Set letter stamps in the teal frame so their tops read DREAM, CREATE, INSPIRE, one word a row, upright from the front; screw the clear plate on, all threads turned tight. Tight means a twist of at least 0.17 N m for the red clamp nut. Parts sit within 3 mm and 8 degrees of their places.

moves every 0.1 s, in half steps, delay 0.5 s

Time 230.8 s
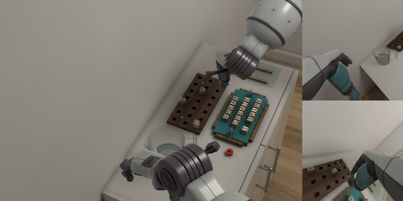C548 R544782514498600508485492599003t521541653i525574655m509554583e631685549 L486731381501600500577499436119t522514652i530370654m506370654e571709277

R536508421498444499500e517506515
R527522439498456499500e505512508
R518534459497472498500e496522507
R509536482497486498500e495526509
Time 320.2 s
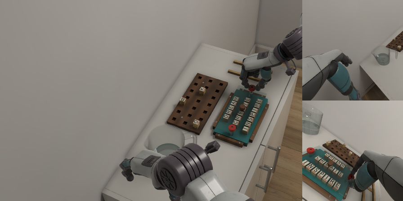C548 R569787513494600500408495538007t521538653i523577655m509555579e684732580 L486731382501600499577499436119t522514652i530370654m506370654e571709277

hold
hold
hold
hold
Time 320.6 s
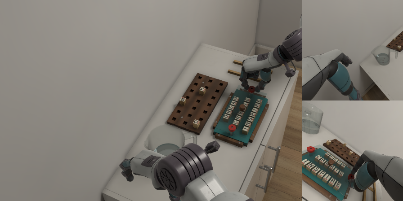C548 R569789513494600500408494538008t522538653i523577655m509556578e684733580 L486731382501600499577499436119t522514652i530370654m506370654e571709277

hold
Rt501506499i501495499m500500501
Rt500496500i500504500m500500503
Rt498495500i501505500
Rt493497500i507502500m500500503
Rt487503500i512497500m500500503
Rt485508500i514493500
Rt490509500i510492500m500500502
Rt498509499i503492499
Rt505510499i496490498m500500502
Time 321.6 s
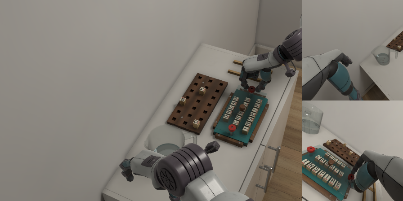C548 R569789513494600500408495538012t521535653i524580655m509556581e684733580 L486731382501600499577499436119t522514652i530370654m506370654e571709277

Rt509510499i494489497
Rt509505500i495492498
Ri495493498
Rt509504499i495493497
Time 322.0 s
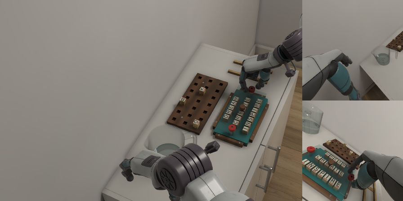C548 R569789513494600500408495538004t505541653i540575655m509556584e684733580 L486731382501600499577499436119t522514652i530370654m506370654e571709277

Rt510504499i494493497
Rt511505498i494493496m500500501
Rt512506498i493493497
Rt512507498i494492497
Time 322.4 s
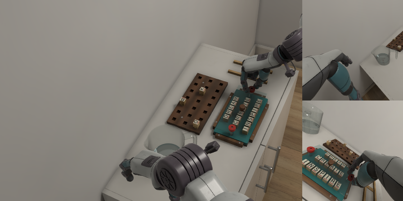C548 R569789513494600500408495538000t508546653i538571655m509556585e684733580 L486731382501600499577499436119t522514652i530370654m506370654e571709277

Rt512509498i495491497
Ri497490497
Rt504498500i498501500
Rt502496500i499504500
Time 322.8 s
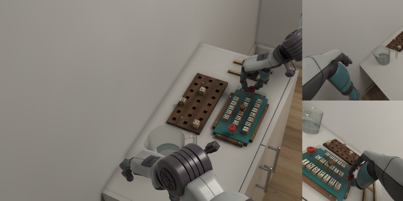C548 R569789513494600500408495538002t511542653i533574655m509556586e684733580 L486731382501600499577499436119t522514652i530370654m506370654e571709277

Rt501495499i500504499
Rt496497499i504502499
Rt489501500i510499500
Rt485506500i514494500
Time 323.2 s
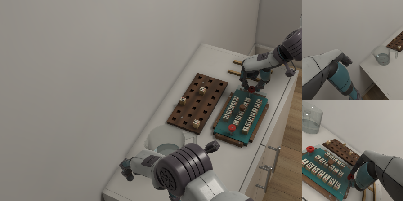C548 R569789513494600500408495538007t519539654i524577655m509556586e684733580 L486731382501600499577499436119t522514652i530370654m506370654e571709277

Rt487509500i513492500
Rt495509500i506492500
Rt503510500i498491499
Rt508511499i494489497
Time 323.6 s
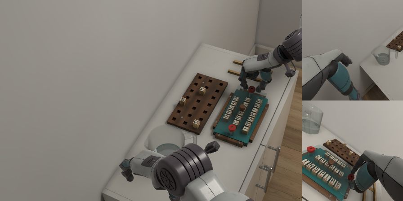C548 R569789513494600500408495538014t520534653i525581655m509556586e684733580 L486731382501600499577499436119t522514652i530370654m506370654e571709277

Rt510506500i494491498
Ri495492498
Rt509504499i495493497
Rt509505498i494492496
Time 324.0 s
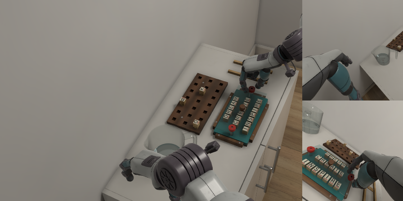C548 R569789513494600500408495538002t504542653i541573655m509556586e684733580 L486731382501600499577499436119t522514652i530370654m506370654e571709277

Rt510505498i494492496
Rt510506498i493492497
Rt511507498i494492497
Rt510508497i494491496
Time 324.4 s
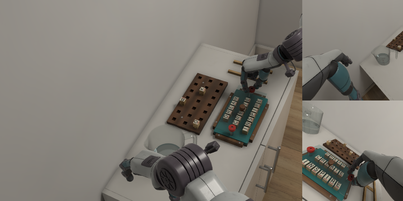C548 R569789513494600500408494538000t508545654i537572656m509556586e684733580 L486731382501600499577499436119t522514652i530370654m506370654e571709277

Rt509509497i496490497
Rt504499500i497500500
Rt502497500i499503500
Rt501495500i500505500
